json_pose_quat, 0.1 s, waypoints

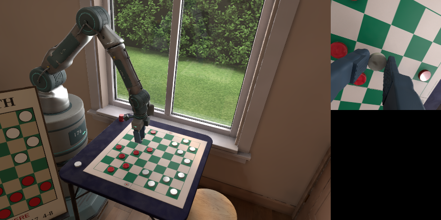R 514 44 762, -2 17 -99, 2 99 17, 28. Base. Camera 856 -852 1484, -21 84 -50, 96 28 7
{"arm": {"position": [0.514, 0.044, 0.762], "rotation": [0.009, -0.008, -0.996, -0.084], "gripper": 0.028}, "base": [0.000, 0.000, 0.000]}

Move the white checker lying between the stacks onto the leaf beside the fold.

{"arm": {"position": [0.606, 0.062, 0.751], "rotation": [-0.003, -0.127, -0.990, -0.067], "gripper": 0.019}, "base": [0.000, -0.001, -0.001]}
